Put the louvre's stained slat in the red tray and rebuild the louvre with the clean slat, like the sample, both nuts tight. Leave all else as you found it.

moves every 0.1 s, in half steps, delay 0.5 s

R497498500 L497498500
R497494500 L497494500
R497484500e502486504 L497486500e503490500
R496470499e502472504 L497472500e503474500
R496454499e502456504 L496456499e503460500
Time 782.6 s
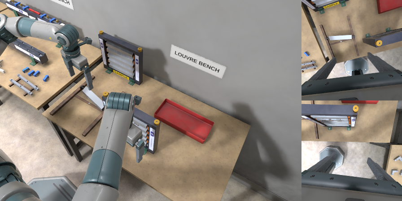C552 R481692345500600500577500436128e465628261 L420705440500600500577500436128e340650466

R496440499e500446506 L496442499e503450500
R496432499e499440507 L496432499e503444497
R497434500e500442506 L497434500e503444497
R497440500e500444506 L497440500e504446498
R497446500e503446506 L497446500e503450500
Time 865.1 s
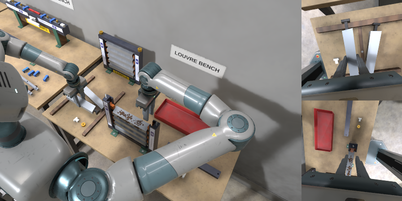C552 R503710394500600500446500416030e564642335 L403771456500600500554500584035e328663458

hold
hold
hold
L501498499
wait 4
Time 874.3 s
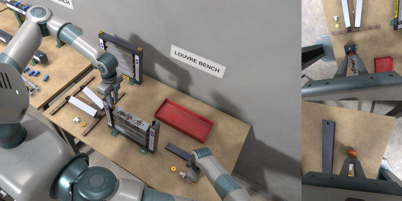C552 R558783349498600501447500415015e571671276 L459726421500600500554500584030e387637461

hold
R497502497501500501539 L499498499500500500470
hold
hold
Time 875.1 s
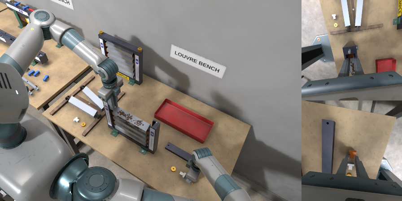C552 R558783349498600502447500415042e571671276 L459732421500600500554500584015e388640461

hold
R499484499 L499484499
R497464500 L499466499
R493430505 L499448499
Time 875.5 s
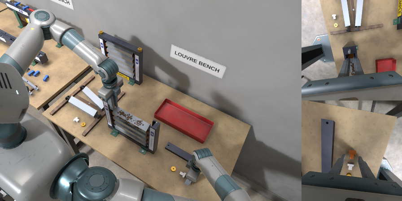C552 R558783349497600502447500415054e571671275 L459732421500600500553500585015e388640461

R485402511 L497436497
R476384521e504460498 L497428497
R462380530 L499424499
R454378539499500499500 L499412499
R450380544 L493400502e480440490
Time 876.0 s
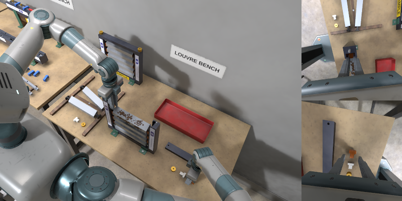C552 R558780349497600502447500415054e571670275 L459729421500600500553500585015e388639461

R448380545 L474392511e457436491
R447380547 L449398524
R446380545 L417430538
R444380547499500499500 L391466552499500499500
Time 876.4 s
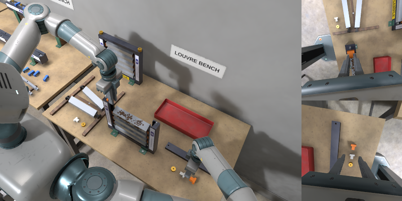C552 R554762353498600502447501415054e571664273 L459718421500600500553500585015e386633460

R447380547 L374494562
R446382548e505450572 L370510563e350526502
R444384547e500442578 L374534553
R441386547 L382558541500500500500
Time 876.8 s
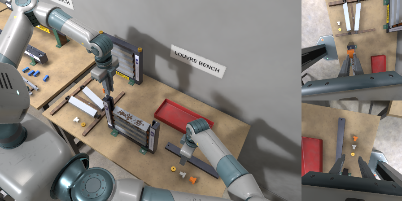C552 R546742360498600502447501415054e572659278 L455701424500600500554500584015e380623459

R430398553 L395584527
R418414561499500499500 L407604516
R406438568 L417618508499500499500
R397458572 L421622504e429572487
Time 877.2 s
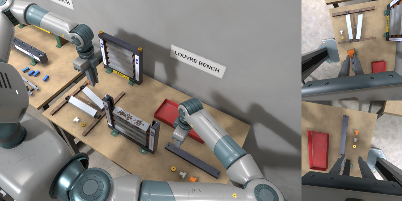C552 R537722368499600501447501415054e573653288 L435700434502600499554500584015e357624460

R390472573e466470636 L424622501
R388478574e456470638 L424622501
R386480572500500500500e450472636 L425622500
R386482572e442476633 L424622501500500497500
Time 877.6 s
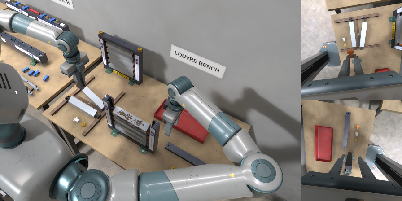C552 R524705379499600501447500415054e572642308 L417717438502600499554500584015e333637459

R388482574e434474627 L426622501
R390484571 L428622502
R404492561 L438624500
R422504548 L452622500
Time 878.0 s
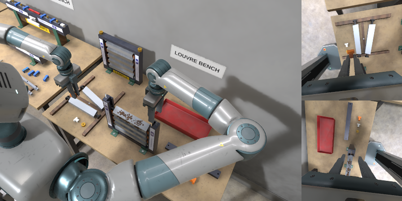C552 R505701391500600500447500415054e565636331 L404738439502600498554500584015e322648455

R452510529 L470612497
R478510512 L486598498500500500500
L496566496
L500536497
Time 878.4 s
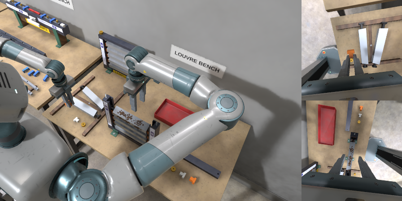C552 R489699402500600500447500415054e557633347 L393756440503600498554500584015e314656452

L500514497
hold
hold
hold
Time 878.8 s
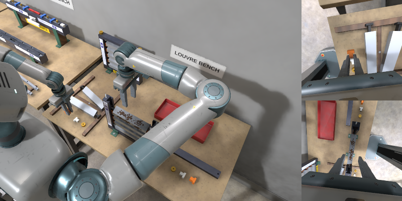C552 R481700408500600500447500415054e550633357 L388775440503600497554500584015e312665450

hold
hold
hold
R501500496 L503496497
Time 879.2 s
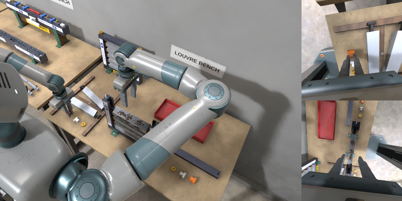C552 R481700408500600500447500415054e550633357 L388778440503600498554500584015e313668450

R503500494 L506496497
hold
hold
hold
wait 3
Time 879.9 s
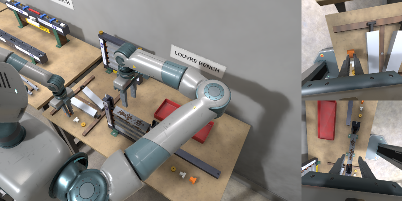C552 R481700407500600500447500415054e550633357 L388778440503600498554500584015e313668450

hold
R503516497 L500510497500498500500
R503536497 L500524497500496500500e512510505
R501570499 L500528497e516512506
R500594497 L501524499e516510506
R500604497 L500514497
R500602497501502499500
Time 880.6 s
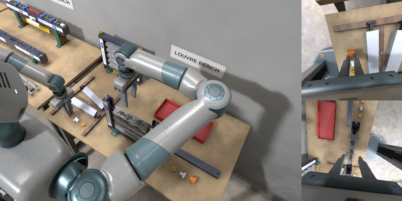C552 R481700407500600500447500415054e550633357 L389778440503600498554500584015e313668450

R500596497
R500592497
R501590496500500500500e499554507
R501586496
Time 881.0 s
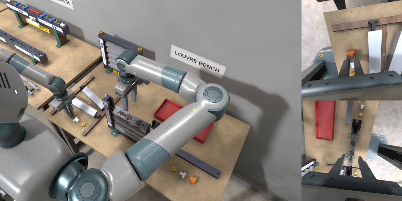C552 R482710408500600500447500415054e551639358 L389782440504600497552500585015e315669451

R500570497
R500548497
R500526497
hold
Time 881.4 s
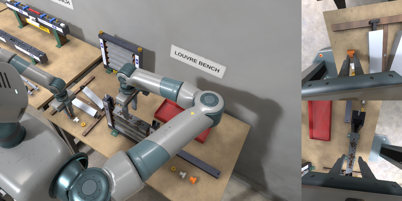C552 R481727408500600500446500416054e551650359 L389783440504600498552500585015e315670451

hold
hold
hold
R500498497500500500460 L501498499500500500539
